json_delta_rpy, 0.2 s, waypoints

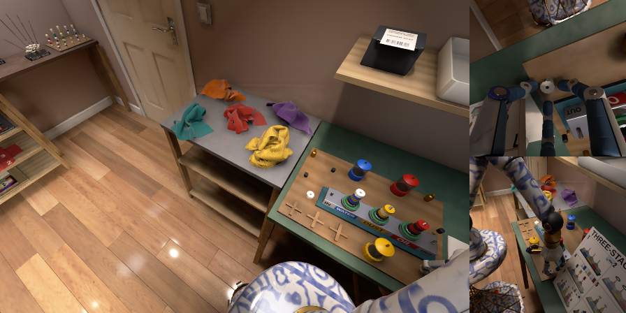R 383 -239 39, 0 0 -100, 79 61 0, 38, tips 0 -27 147, 23 13 146, -23 14 146. Base. Camera 4 192 682, 53 34 -78, 54 -84 0

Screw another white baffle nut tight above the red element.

{"arm": {"position": {"x": -2.5, "y": 1.2, "z": -12.9}, "rotation": {"roll": -0.1, "pitch": -0.1, "yaw": -0.1}, "grip": 0.26, "thumb": {"thumb_x": 0.0, "thumb_y": 0.7, "thumb_z": 0.0}, "index": {"index_x": -0.4, "index_y": -0.1, "index_z": -0.1}, "middle": {"middle_x": 0.5, "middle_y": -0.4, "middle_z": -0.1}}}
